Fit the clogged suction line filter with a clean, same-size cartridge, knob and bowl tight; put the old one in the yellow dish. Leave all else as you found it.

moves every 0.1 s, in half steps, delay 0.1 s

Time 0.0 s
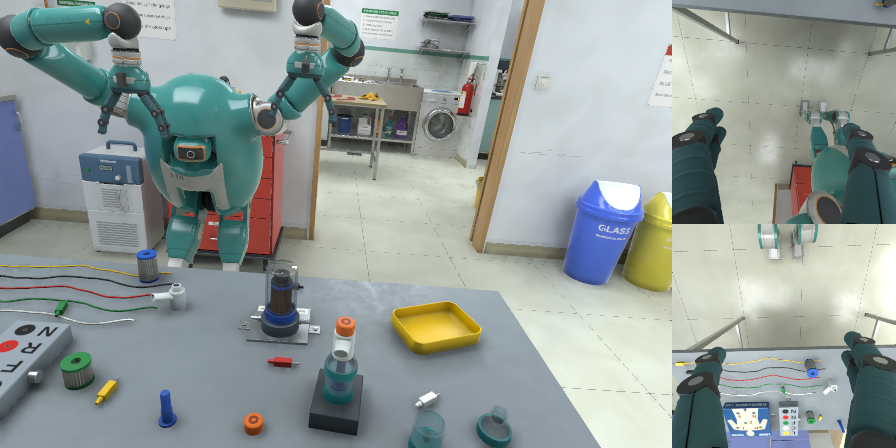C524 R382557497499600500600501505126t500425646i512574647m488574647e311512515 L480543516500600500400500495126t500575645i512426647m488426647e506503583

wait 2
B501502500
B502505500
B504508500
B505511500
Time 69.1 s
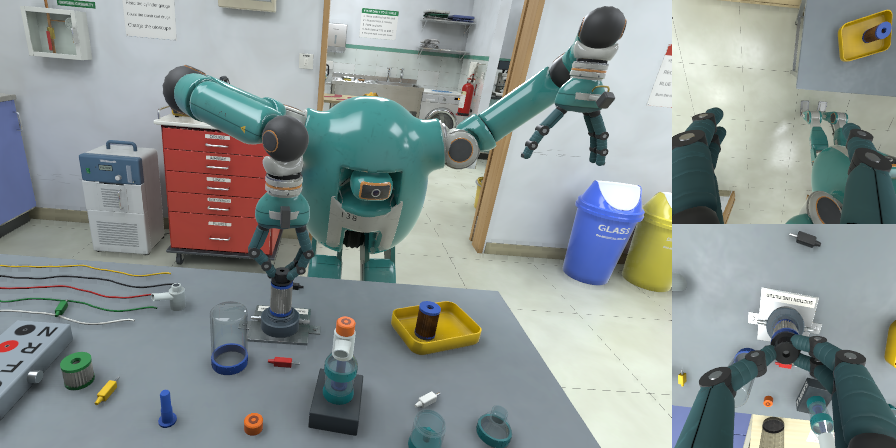C524 R484594412500600500600500502015t500484644i512515645m488517645e428527462 L619543462500600500400500495126t500575645i512426647m488426647e644503529

R500504502500618500500
R500504502500618502500e508486501
R500504500502616500500e510480504
R500504500502616500500
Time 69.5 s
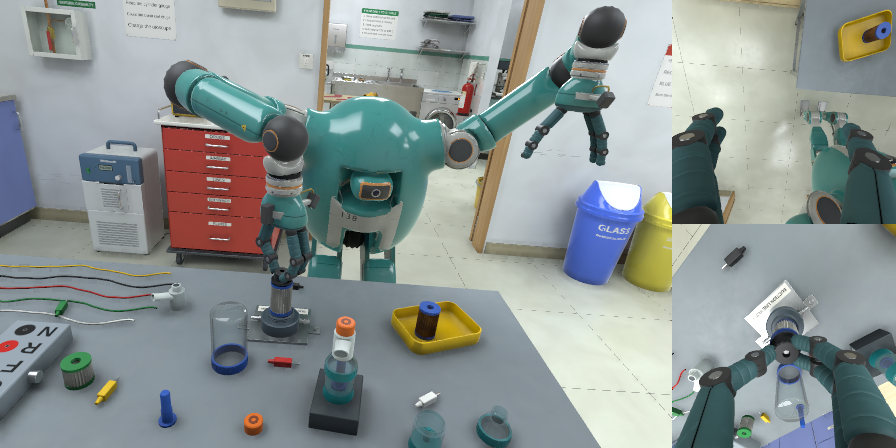C524 R484594413500600500566500425015t500484644i512515645m488517645e429524462 L619543462500600500400500495126t500575645i512426647m488426647e644503529

R500504500502618500500
R502504500500618500500e510484502
R502504500500618500500
R500504498502618500500
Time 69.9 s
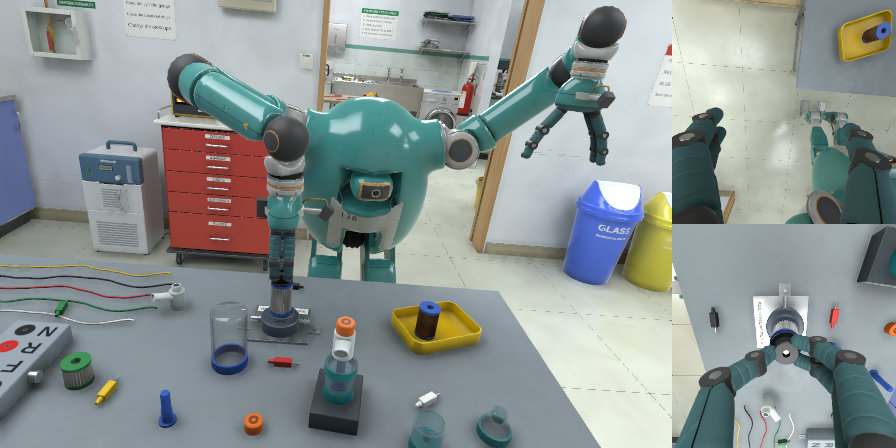C524 R484594413500600500486500401015t500484644i512515645m488517645e431520463 L619543462500600500400500495126t500575645i512426647m488426647e644503529

R500504498502616500500e512486500
R500504498500616500500
R500504498500618498500e511482504
R500502498500616498500
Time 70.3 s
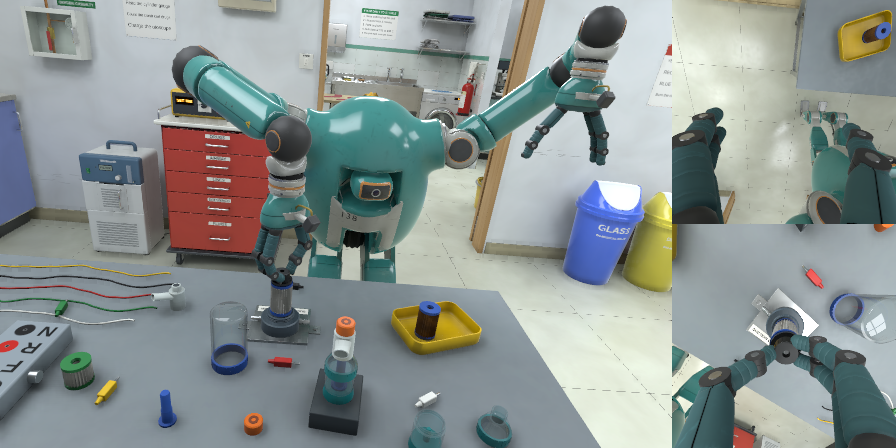C524 R485594412500600499415500447015t500484644i512515645m488517645e433517463 L619543462500600500400500495126t500575645i512426647m488426647e644503529

R498502498500616498500
R498504498500610498500e514482502
R498504498502570498500
hold
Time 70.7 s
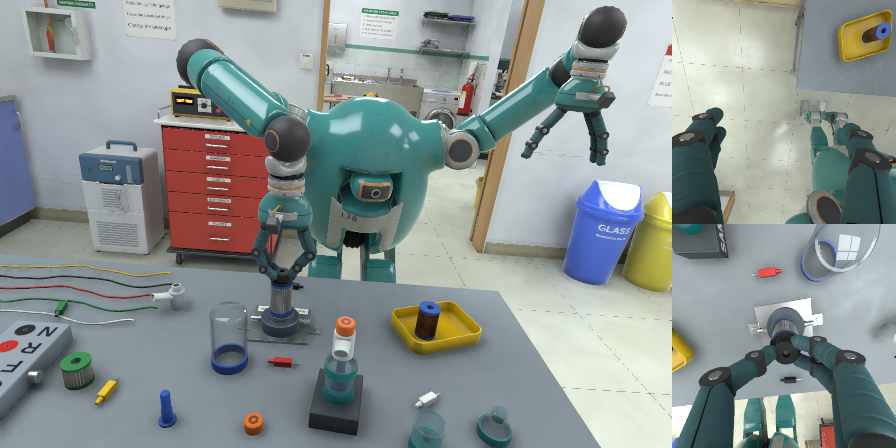C524 R485594412500600499403500524015t500484644i512515645m488517645e436514464 L619543462500600500400500495126t500575645i512426647m488426647e644503529

R500502500500504500500
hold
hold
Rt500528485i500476489m500476489
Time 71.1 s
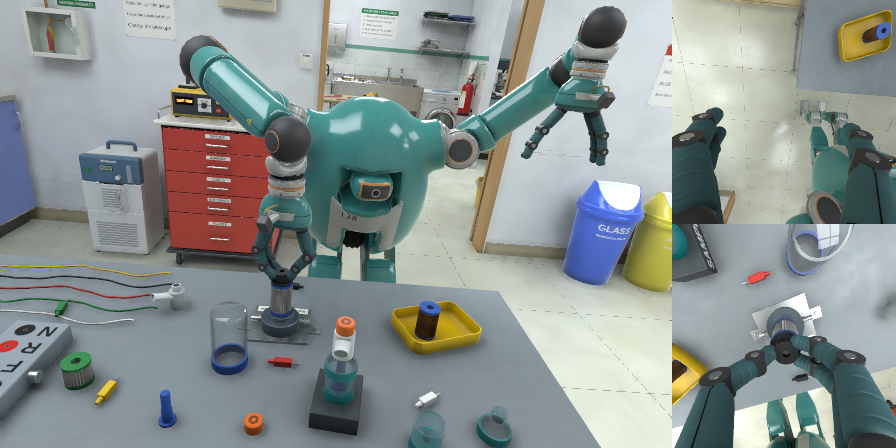C524 R485594412500600500404500529016t500483644i512515646m488517645e436513464 L619543462500600500400500495126t500575645i512426647m488426647e644503529

R500500500t500510496i500491497m500491497
Rt500499500i500501500m500501500
R500500498500492498500t500498500i500502500m500502500
R500502500500450500500t500498500i500503500m500503500
R498502500500406500500t500497500i500503500m500503500
R498502500500386500500t500493500i500508500m500506500e487520496
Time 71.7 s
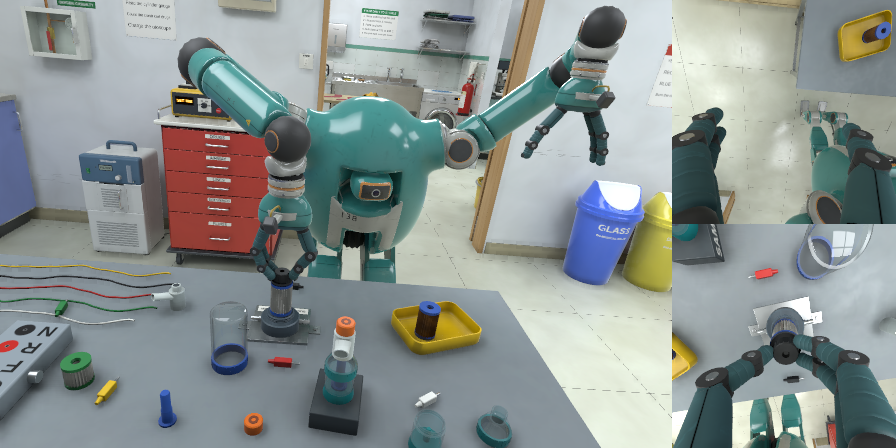C524 R485594412500600500400500493023t500479645i512519646m488521646e434516463 L619543461500600500400500495126t500575645i512426647m488426647e644503529

R498500500500384500500t500492500
R500498502500384500500t500495501e490514498
R498500502500382500500m500501501
R498500500500382500500
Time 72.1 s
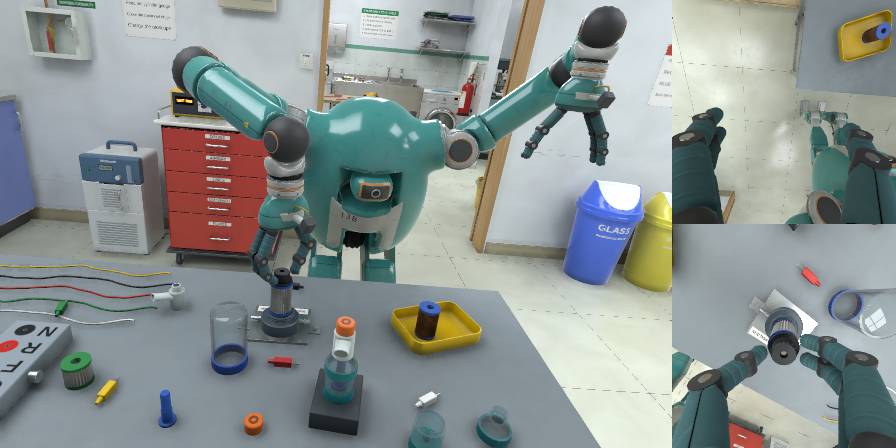C524 R484594412500600500441500419036t500472645i512526646m488526646e432520463 L619543462500600500400500495126t500575645i512426647m488426647e644504529

R498500500500382500500e492514497
R500498500500384500500i500500501
R500498500500384500500
R500500500500384502500e497514495
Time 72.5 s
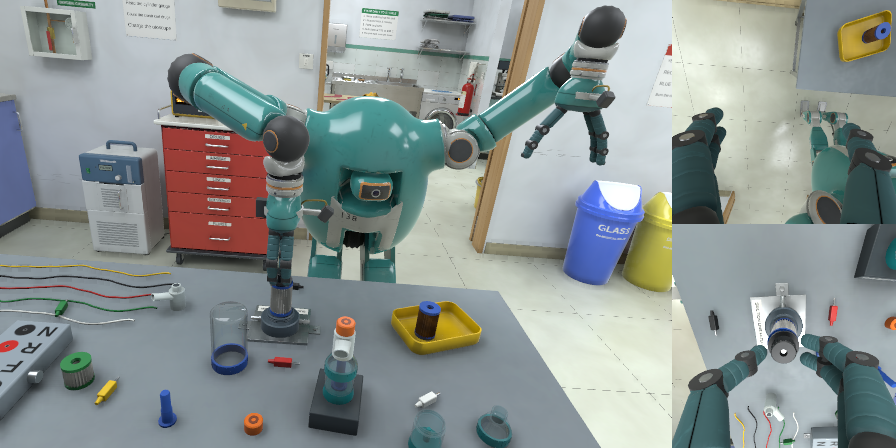C524 R484594412500600500524500403036t500473646i512526647m488526647e430523462 L619543462500600500400500495126t500575645i512426647m488426647e644503529

R500500500500382502500
R500500500500382500500e496510497
R500500500500384500500
R500498500500382500500
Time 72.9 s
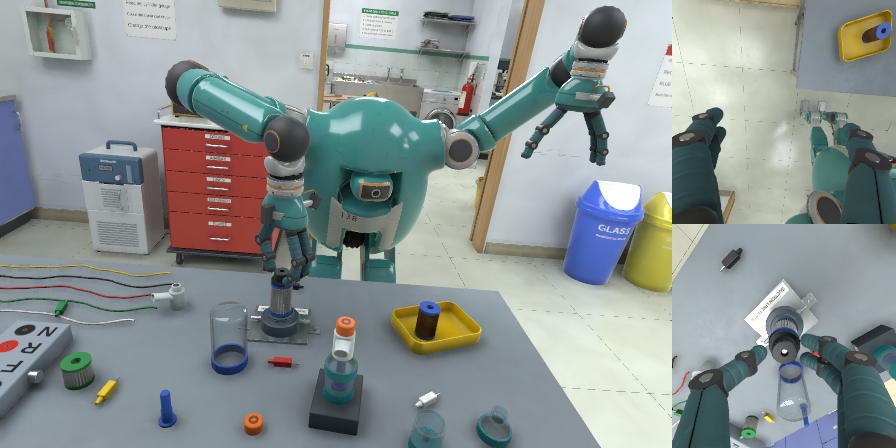C524 R484594412500600500590500456036t500473646i512526647m488526647e429526462 L619543461500600500400500495126t500575645i512426647m488426647e644503529

R500500500502382500500e496512497
R500500500500384500500
R502500500500382500500e498508498
R500500500500382502500
